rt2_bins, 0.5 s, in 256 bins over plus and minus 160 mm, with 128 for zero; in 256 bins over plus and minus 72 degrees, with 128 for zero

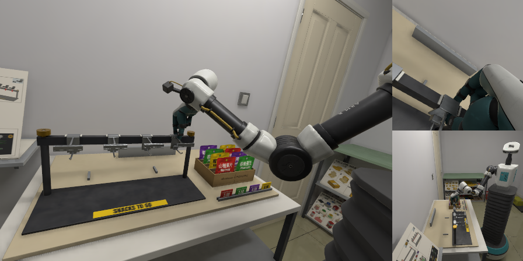R 552 -372 1045, 1 2 -100, 62 -79 -1, 8, tips 15 30 124, 15 62 125, 7 45 63, -10 43 56, -22 42 51. Base. Camera 378 242 1230, 17 -96 -24, -97 -21 14

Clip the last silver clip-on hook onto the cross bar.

0 129 129 130 128 128 128 212 124 99 139 124 157 140 128 128 129 128 127 129 128 128 129 128 128 128
